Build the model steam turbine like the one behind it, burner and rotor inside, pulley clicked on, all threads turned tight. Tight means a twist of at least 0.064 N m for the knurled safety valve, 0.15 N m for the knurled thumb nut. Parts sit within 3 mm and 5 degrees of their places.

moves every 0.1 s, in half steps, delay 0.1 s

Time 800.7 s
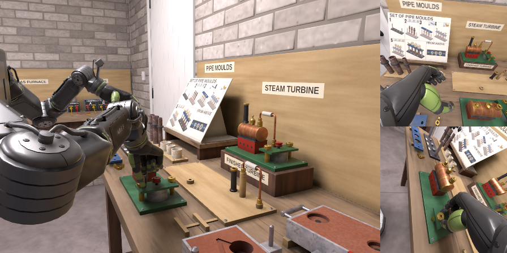C511 R467572427502600501526498597002t507536624i517560626m507545569r490541562l478541556e453531327 L445538501545577454429499430062t515492624i521415625m504414626r487414622l472412609e346542535

Rt509495500i499502499
Rt510492501i499506500
Rt507495501
hold
Rt499499500
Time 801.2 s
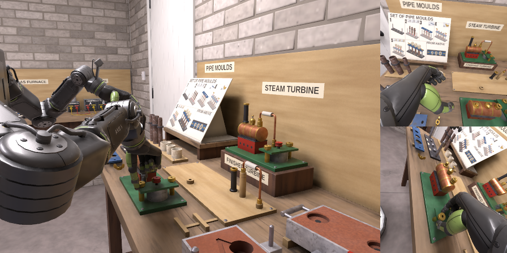C511 R466572427502600501526499597012t516528624i515566625m507545569r490541562l478541556e453531327 L444537501545577454429500430062t515492624i521415625m504414626r487414622l472412609e346541535

hold
Rt500499500
Rm500499503r500500502l500500502
Rt499500500m499499504r500498503
Rt499503500i500497500m499499505r500499504l501498504
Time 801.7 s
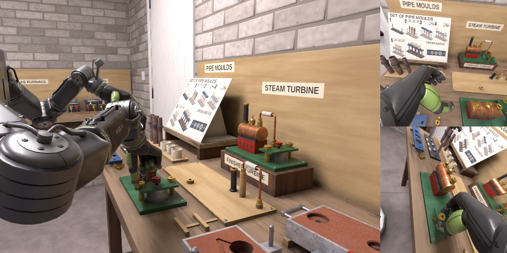C511 R466572427501600501526499597013t516527625i515566625m507544571r490541563l478541557e453531327 L444538501545577454429500430062t515492624i521415625m504414626r487414622l472412609e346542535

Rt499506500i500495500
Ri500495500
Rt500505500i501494500
Rt502516495i503484495m500500499r500500499l500500499
Rt505538481i508463480m500500497r500500497l500500497
Rt509553462i512450460
Rt510554459i513449457m500500497r500500497l501500497
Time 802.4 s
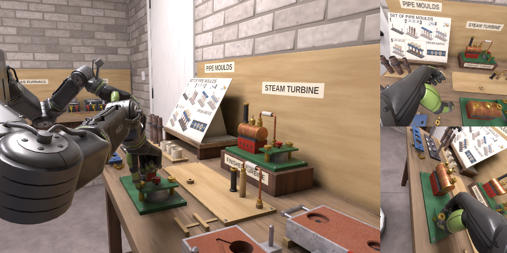C511 R466572427501600501526499597005t515532624i516561626m506543573r490540565l479539559e453531327 L444538501545577454429500430062t515492624i521415625m504414626r487414622l472412609e346542535

Rt510555458i514448456m500500497r500500497l501501497
Rt510552460i514446458m500500497r500500497
R500496504m500500497r500500497l500500498
Rm500500497r500500497l500500498
R500496504
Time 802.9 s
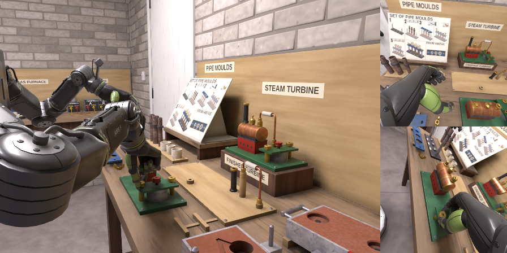C511 R465572426501600501526499597001t515538622i515566624m506543568r490540560l479540554e453531327 L444537500545577454429500430062t515492624i521415625m504414626r487414622l472412609e346542535

Rm500500497r500501498l500501498
R500496502
R498496502
Rt509548462m500501498r500501499l500501499
hold
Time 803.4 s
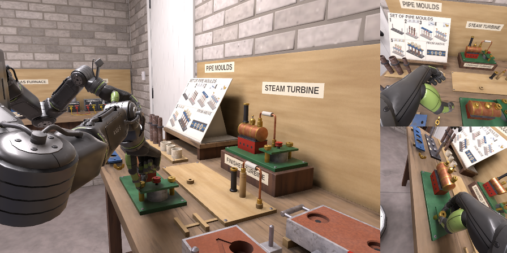C511 R465572425501600501526499597001t516540622i515568624m506543565r490541558l478541552e452531326 L444537501545577454429500430062t515492624i521415625m504414626r487414622l472412609e346542535

R498496502
R498496502502500500500m500501499r499501499
hold
hold
R498494502
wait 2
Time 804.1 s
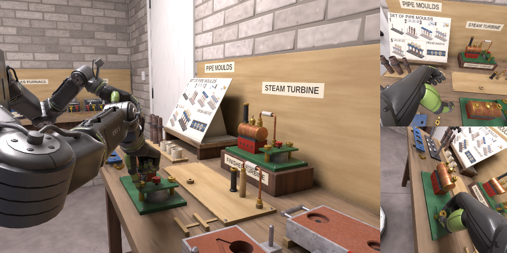C511 R465572425501600502525498597001t515541621i515569624m506545562r490542556l478542551e452531325 L445538501545577454429500430062t515492624i521415625m504414626r487414622l472412609e346542535

R498494502
hold
hold
hold
R498494502
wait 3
R500494502500504500500
R500494502500508500500
R500494502500508498500
R500494502500508498500
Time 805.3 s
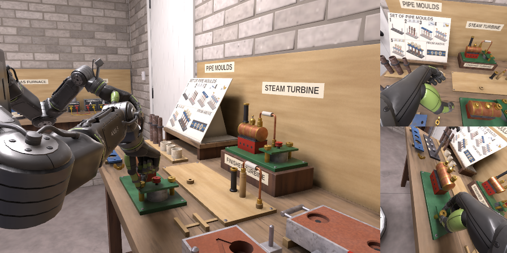C511 R465572425501600502529497596000t514543621i515571624m506545562r490542556l478542551e451531324 L444538501545577454429500430062t515492624i521415625m504414626r487414622l472412609e346542535

R500494502500508500500
R500494502500508500500
R502494502500508500500
R502494502500508500500
R502494502500510500500
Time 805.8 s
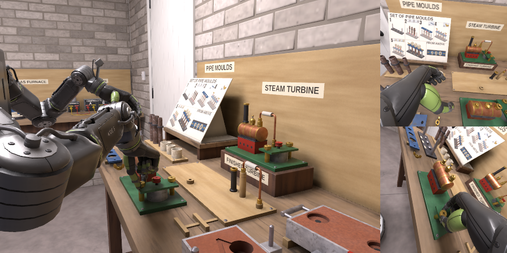C511 R465572425501600503534497594000t513543621i515571625m506545562r490542556l478542551e451531325 L444538501545577454429500430062t515492624i521415625m504414626r487414622l472412609e346542535

R502494502498510498500
R502494500498508498500
R502494500500508500500
R502494500500506500500
R502494500498506498500
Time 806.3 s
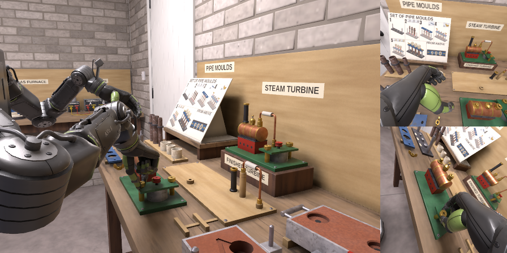C511 R464572425501600503541497591000t512543621i515571625m506545562r490542556l478542551e451532325 L444538501545577454429500430062t515492624i521415625m504414626r487414622l472412609e346542535

hold
R504494500500504500500
R504494500500504500500t514544464r500501499
hold
R504494500498504498500
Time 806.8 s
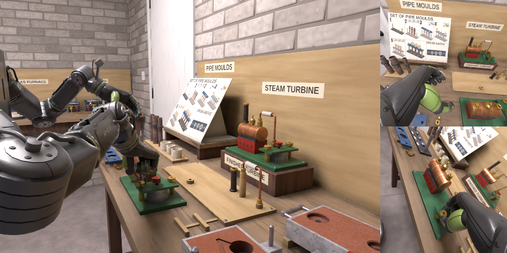C511 R464572425501600503543497590000t512543621i516571625m506545562r490542556l478542551e451533325 L444538501545577454429500430062t515492624i521415625m504414626r487414622l472412609e346542535

hold
R502494500500504500500
R502494500500504500500
R504494500500504500500
R502494500498504500500
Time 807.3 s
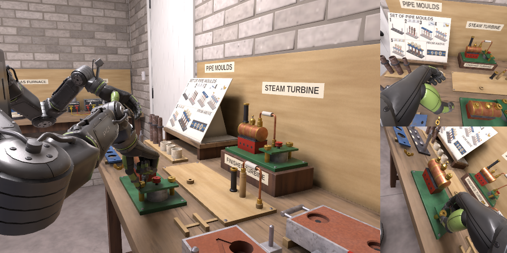C511 R464572425501600503545497589000t513543621i516571625m506545562r490543556l478542551e451533325 L444538501545577454429500430062t515492624i521415625m504414626r487414622l472412609e346542535

R502494500498506498500
hold
R504494500500504500500
R504494500500504500500t514544463i515439458
hold
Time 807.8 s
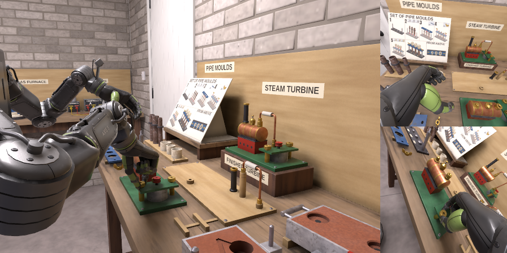C511 R464572425501600503548497588000t513543621i516571625m506545562r490543556l478542551e451533326 L444538501545577454429500430062t515492624i521415625m504414626r487414622l472412609e346542535

R502494500498504498500
R498498500500500500500
hold
hold
R500498500
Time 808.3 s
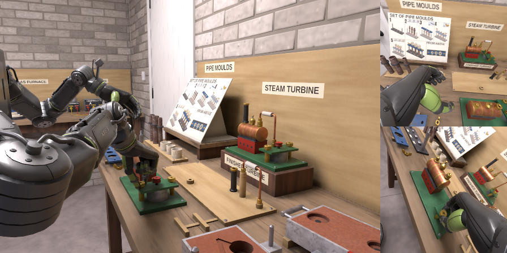C511 R464572425501600504548496588000t513543621i515571624m506545562r490543556l478542551e451533325 L445538501545577454429500430062t515492624i521415625m504414626r487414622l472412609e346542535

hold
Rt513543468i513442465
Rt506521489i504470491
Rt500499500i500501500
Rt500498500i500503500
Rt500498499i500506500
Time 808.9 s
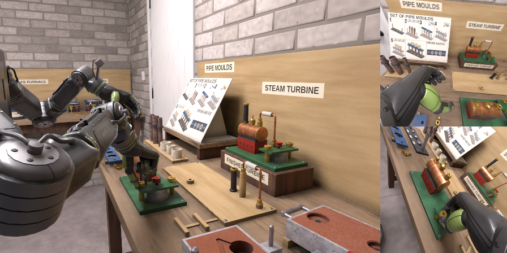C511 R465572425501600504548496588003t513540622i514571625m506545562r490543556l478542551e451534325 L445538501545577454429499430062t515492624i521415625m504414626r487414622l472412609e346542535

Rt501485501i500509501m500499504r500498502l500499502
Rt502480502i501509501m500499506r500498506l500499503
Rt502485502i501509500m500500506r500500505l501497504
Ri501507500m500500506r500500503l501499505
Rt500499501m500500505r500500502
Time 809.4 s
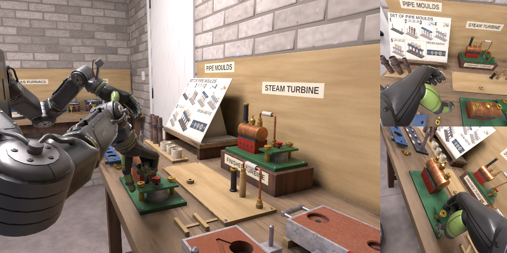C511 R465572425501600503548497588027t515522623i515583625m506544569r490541561l478539555e451533326 L444538501545577454429500430062t515492624i521415625m504414626r487414622l472412609e346542535

Rt500500501i500500501m500499504r500500502l500500503
Rm500499503r500500502
Ri499497500r500500502l500500502
Rm500500501r500500502
Ri500497499
Ri500497500r500499501
Ri500498500r500499501
Ri500498500
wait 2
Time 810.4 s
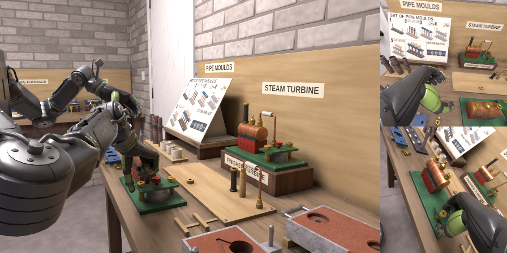C511 R465572425501600503548497588026t515521625i515581625m506543574r490540566l478539560e451534326 L444538501545577454429500430062t515492624i521415625m504414626r487414622l472412609e346542535

hold
hold
hold
hold
hold
hold
hold
Ri501500500
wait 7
Ri499500501
hold
hold
hold
hold
hold
Ri500501499
hold
hold
Ri500501500
hold
hold
hold
hold
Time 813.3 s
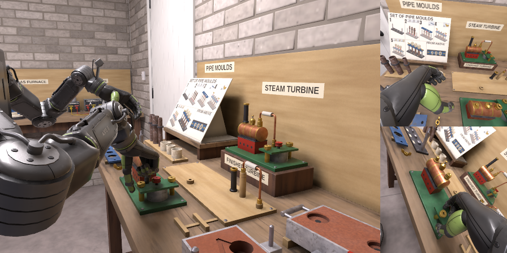C511 R465572425501600503548497588026t515521625i516582625m506543574r490540566l478539560e451534326 L444538501545577454429500430062t515492624i521415625m504414626r487414622l472412609e346542535

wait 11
Ri501501500
hold
hold
hold
hold
hold
Ri499500501
hold
hold
hold
hold
Ri500500499
hold
hold
hold
hold
hold
hold
hold
hold
hold
hold
Ri500499500
hold
hold
hold
hold
hold
hold
R498498498500496500500i500499501
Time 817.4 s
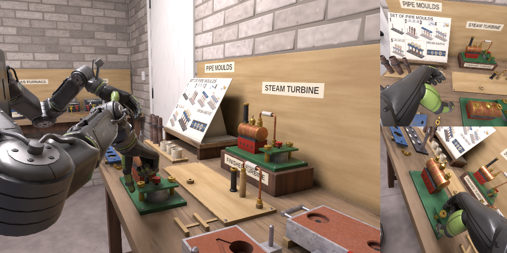C511 R464572425501600503548497588026t515521625i515581625m506543574r490540566l478539560e451534326 L444538501545577454429500430062t515492624i521415625m504414626r487414622l472412609e346542535

R498498498500490500500
R500498498500488500500
R498500500500488500500i500499500
R498500500500488500500
R498500498500488500500
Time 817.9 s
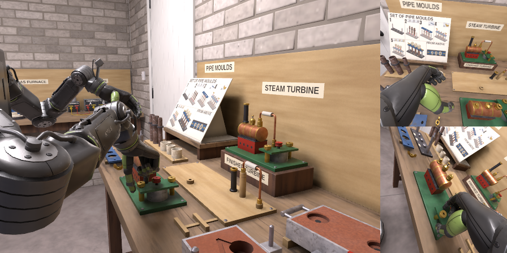C511 R465572425501600503539496592026t515521625i515581626m506543574r490540566l478539560e451532325 L444538501545577454429500430062t515492624i521415625m504414626r487414622l472412609e346542535

R498500498500488500500
R498500498500490500500
R498500498500490500500i500500499
R498500500498488500500i501500499
R498498500498488500500
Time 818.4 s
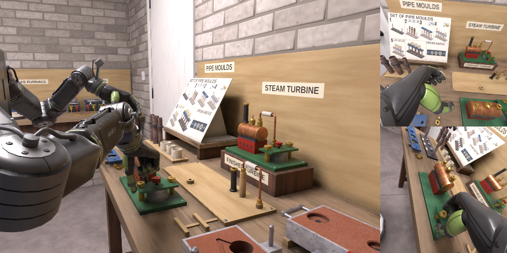C511 R465572425501600504530496595026t515521625i515581625m506543574r490540566l478539560e451531324 L444538501545577454429500430062t515492624i521415625m504414626r487414622l472412609e346542535

R498498500500488500500
hold
hold
hold
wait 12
Ri499499501
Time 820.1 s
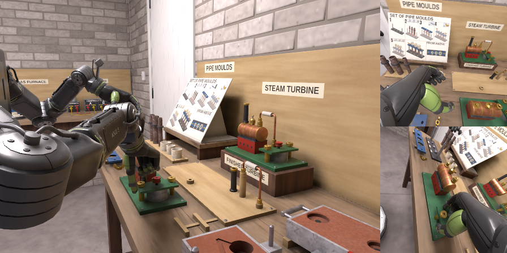C511 R465572425501600503524497597026t515521625i516581625m506543574r490540566l478539560e451531324 L444538501545577454429500430062t515492624i521415625m504414626r487414622l472412609e346542535

Ri499498501
Ri499497500
Ri500497500
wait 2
Lt500501500i500498501
Lt500506500i501492501m500496500r500510497l501503501
Lt500513500i502485500m501488500r501529486l503523499
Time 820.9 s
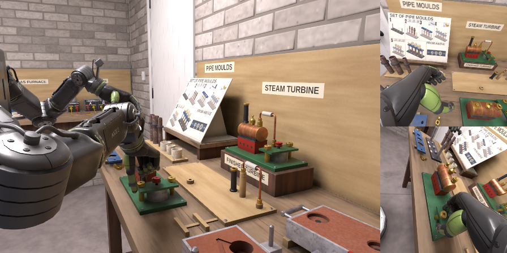C511 R465572425501600504524496597024t515521625i515578626m506543574r490540566l478539560e451531324 L444538501545577454429500430063t515492625i521414626m504414626r487415622l472412609e346542535

Lt500517499i502486500m501483500r502543463l506545482
Lt500514498i501488498m502484499r502533450l506544458
Ri501499499 Lr502515461l506522453
Li500497499
Ll500499491
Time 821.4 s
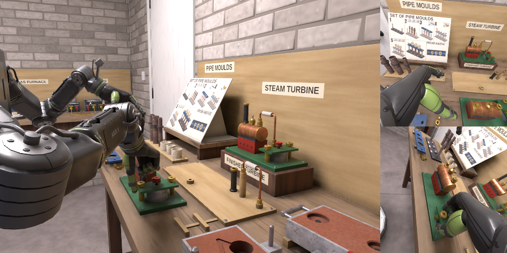C511 R465572425501600503524496597024t515521625i515577625m506543574r490540566l478539560e451531324 L444538501545577454429500430096t515511623i523398626m506394625r490460569l479462566e346542535

Ll500500498
Lr500499499l500500499
Rt500495500i499505501
hold
R498494500i499506501 L502498496t500490501i500505501m500507500l500499499
R498472498i500504500 L522502484t500482501i500512501m500513500
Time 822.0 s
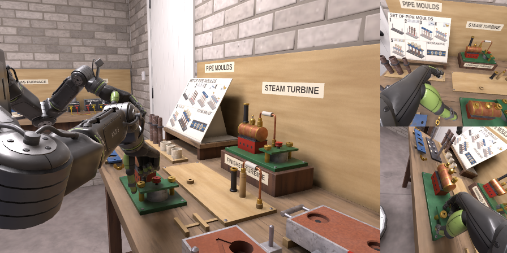C511 R465572425501600503524497597030t515517625i515581626m506543574r490540566l478539560e451531324 L445538501545577454429500430096t515512623i523394624m507394625r490460566l479461561e346542535

R503448494500502500500i500499500 L544504469t500484501i500513500m500513500
R515438480501514506500i500494500 L566506455500502500500t500486500i500511500m500513500
R529440463505524513500t500505500i500495500 L577508447t500486500i501512500m500512500
R533452456506530517500i500494500 L583508441t500487500i501513500m500512500
R532462453506532517500i500495500 L586508440502502500500t500488500i500512500m500512500
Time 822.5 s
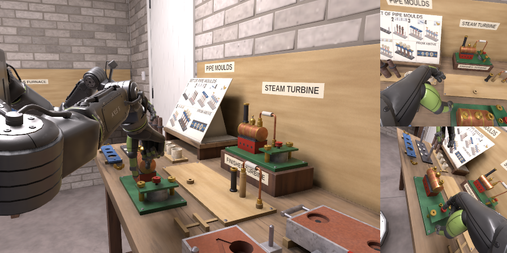C511 R469559420495600506536496593027t515519625i515579626m506543574r490540566l478539560e451525321 L460540490544577454428499431057t515487624i524415625m506415625r490460566l479461560e364547529

R529468455508532517500i500494500 L586510440t500490500i500512500m500512500
R529472459508532515500t500503499i500496499 L585510442500502500500i500511500m500511500
R529476461508532515500t501508498i501492498m500500498r500500499l501500499 L585510442500502500500t501499500i500502500m500501500l500500499
R527476463511532513500t501500500i500499500m500501500r500500501l501500500 L585512444500502500500t500499500i500504500m500503500l500501500
R527478463511532513500t500497501 L587514444500502500500t500499500i500502500e567486445
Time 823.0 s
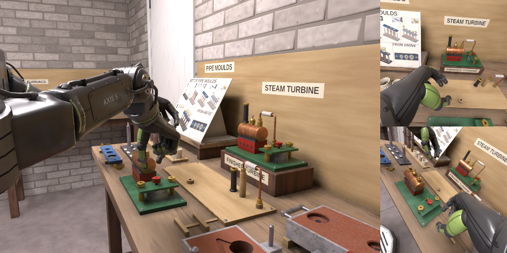C511 R478551408482597519565497576015t515526623i515570625m506543573r490540565l479539559e444517309 L487543472541578453426499433033t515476624i524429625m506428625r490460566l479461559e392547512

R525478463512530514500m500500501r500500501 L585514444502502500500t501493499i499505499m500505499r500500498l500500498e565480445
R525478463513530512500 L585516444502502500500t500499500i500501500m500501500r499500500l500499500e561478441
R525480463513532510500 L585518444500502500500t500495499i500503499m500502499r500500499l500499499
R524480465515532510500 L585520446500502498500t500503501i500499501m500500501r500500501l501500501
R523480462515532510500 L583524447500502498500
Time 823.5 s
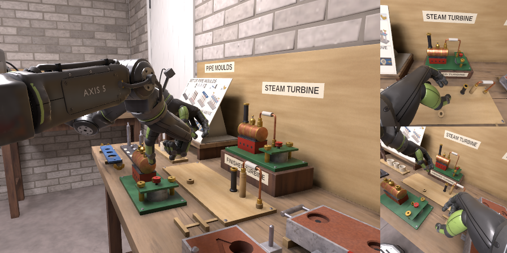C511 R485546399480592535583497556021t515522625i515572626m506543574r490540566l479539560e437512303 L509548457539579454424499435024t515472624i524433625m506432624r490460565l478460559e406542498

R525480461515532508500 L574528450498502500500t500503501e547452443
R525480459515532506500 L566530453498502500500e544438455
R525480459515530506500 L556532466e537442456
R527482457515530506500 L543536473e530454453
R527482457514528504500 L526538485e519472462
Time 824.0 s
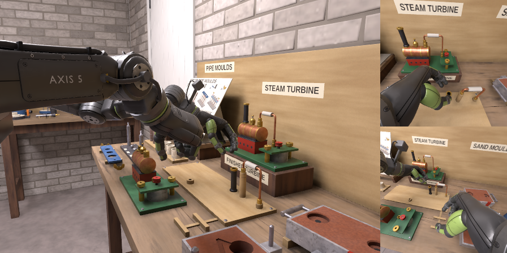C511 R492541388486583553596498529021t515522625i515572626m506543574r490540566l479539560e428504296 L528556444538580453423500436028t515475625i523431626m506432626r490460566l479461559e418529483

R527482459514524502500 L513536493500500500500e509486471
R525482461512520501500 L502526500e504492486
R523486462508518501500 L498514502e501494494
R513490477504510500500 L496504504e502494498
L496502502e502494496
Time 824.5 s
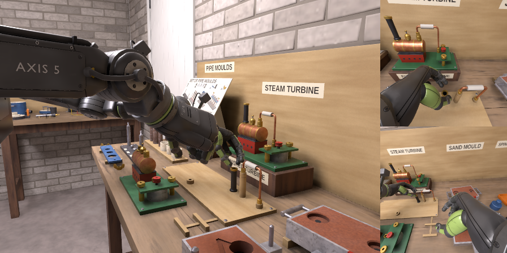C511 R500537377496577564600498509021t515522625i515572626m506543574r490540566l479539560e421497293 L531564442538580453423500437028t515475625i523431626m506432626r490460566l479461559e421525478

R498498502500500500500
hold
hold
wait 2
R496496504 L494496503
R495498505
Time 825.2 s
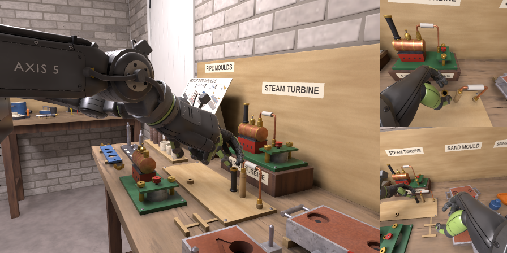C511 R501537377496577564600498509021t515522625i515572626m506543574r490540566l479539560e421497293 L531564443538580453423500436028t515475625i523431626m506432626r490460566l479461559e421524479

hold
hold
hold
R496496502 L496510502500498498500
L496522502502498498500e503498492
L496528502e503492492
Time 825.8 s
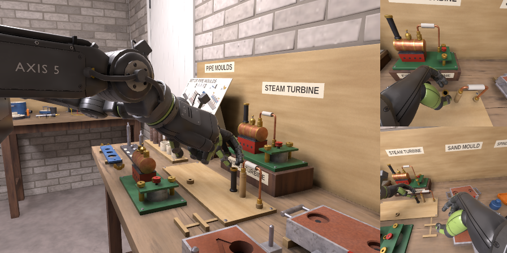C511 R500537377496577564600498509021t515522625i515572626m506543574r490540566l479539560e421497293 L531565443539580454423500436028t515475625i523431626m506432626r490460566l479461559e420525479

L498524502e503494488
L496522500e502502486
L496514500
L496506500
hold
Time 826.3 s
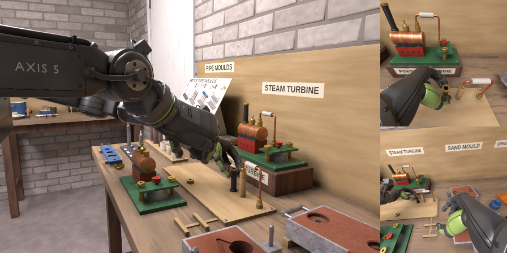C511 R500537377496577564600498509021t515522625i515572626m506543574r490540566l479539560e421497293 L531572443539580454423501436028t515475625i523431626m506432626r490460566l479461559e421525477

hold
Lt500494500i500507500m500506500
hold
Lt500494500i500507500m500506500
Lt500495500i500507500m500506500
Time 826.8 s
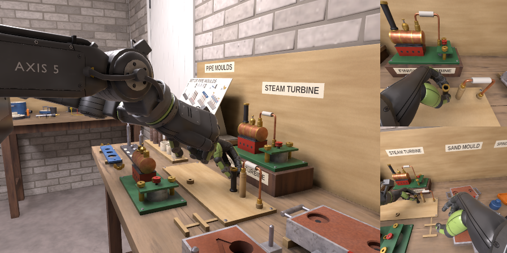C511 R500537377496577564600498509021t515522625i515572626m506543574r490540566l479539560e421497293 L531572443539580455423501436016t515469625i523438626m506437626r490460566l479461559e421525477

Lt500495500i500507500m500506500
Lt500497499i500507499m500506499
Lt500496499i500503499m500502499
Lt501490497i499504498m500503498r500500499l500500499
Lt501484495i499505497m499504497r500500497l500500497
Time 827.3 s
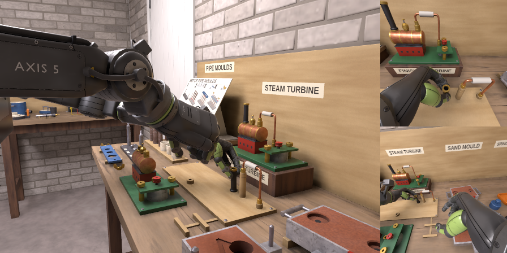C511 R500537377496577564600498509021t515522625i515572626m506543574r490540566l479539560e421497293 L531572443539580455423501436011t515468625i524443626m507441626r490460566l479461559e421525477

Lt501484495i499506497m499506497
L496494502i499507497r500500497l501500497
L496474502r500500497l501499498
L496452502i498507498l501499498
L487430505498502500500r500500497l500500498e500464536
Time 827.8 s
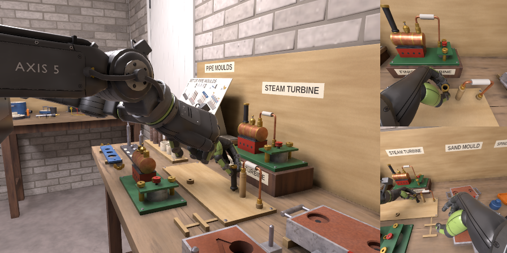C511 R500537378496577564600498509021t515522625i515572626m506543574r490540566l479539560e421497293 L531568443539580455423501436008t515466624i524444625m506441625r490460561l479460555e421523479

L473420511498506500500e497454560
L447424522500512500500m500508497r500499497l500500498e482470586
L424434531500516500500
L409444540500518500500
L403454539500520500500r499499498l500499499
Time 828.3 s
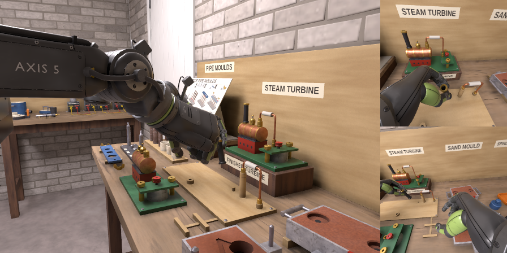C511 R500537378496577564600498509021t515522625i515572626m506543574r490540566l479539560e421497293 L518551448535580451418501443008t515466624i524444625m506441626r491459558l479460553e417517498

R498498500 L401462539500524500500
L401468539500526500500e433488587
L401472541498524502500t502487496r500498499l500499499e430480580
L401476541498524502500
L401478541500524500500
